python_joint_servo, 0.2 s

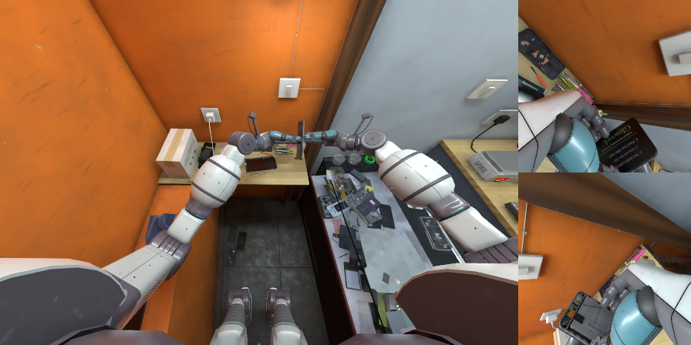R joints 29 51 -31 96 107 -43 66, 659 -195 987, 0 100 0, 71 1 -71, 52, tips 21 25 153, 30 95 154, 6 98 155. L joints 28 12 -30 100 52 -54 94, 657 -150 978, 0 -100 -3, -71 -2 71, 50, tips 22 -21 153, 30 -89 154, 6 -94 155. Torso joints 558. Camera 113 1 1526, 55 1 -83, 1 -100 0
right.servo_j([0.509, 0.891, -0.545, 1.683, 1.872, -0.759, 1.144])
right.gripper.move(0.052)
right.move_thumb(0.021, 0.025, 0.153)
right.move_index(0.030, 0.095, 0.154)
right.move_middle(0.006, 0.098, 0.155)
left.servo_j([0.493, 0.206, -0.519, 1.742, 0.910, -0.946, 1.639])
left.gripper.move(0.050)
left.move_thumb(0.022, -0.021, 0.153)
left.move_index(0.030, -0.089, 0.154)
left.move_middle(0.006, -0.094, 0.155)
torso.move(0.558)

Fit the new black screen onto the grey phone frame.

right.servo_j([0.510, 0.889, -0.548, 1.687, 1.869, -0.755, 1.149])
right.gripper.move(0.037)
right.move_thumb(0.024, 0.048, 0.148)
right.move_index(0.030, 0.084, 0.153)
right.move_middle(0.006, 0.086, 0.152)
left.servo_j([0.506, 0.214, -0.548, 1.740, 0.904, -0.926, 1.665])
left.gripper.move(0.035)
left.move_thumb(0.022, -0.026, 0.153)
left.move_index(0.030, -0.088, 0.154)
left.move_middle(0.006, -0.091, 0.154)
